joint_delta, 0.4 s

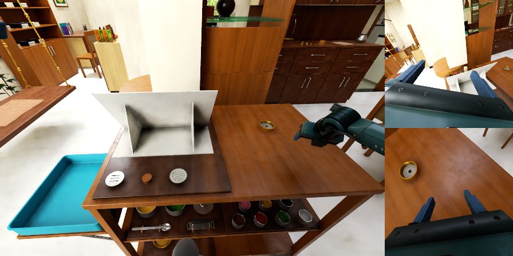R joints 58 67 -62 89 -129 64 52, 570 -475 84, 52 -25 -82, -43 -90 0, 71. L joints 63 64 8 142 -110 93 17, 362 286 508, 98 -17 -10, -19 -88 -43, 110. Torso joints 362. Base. Camera 115 -3 503, 79 -3 -61, -3 -100 0

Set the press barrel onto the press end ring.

R500499500499500501499500 L500500500500499500500500 B485564418
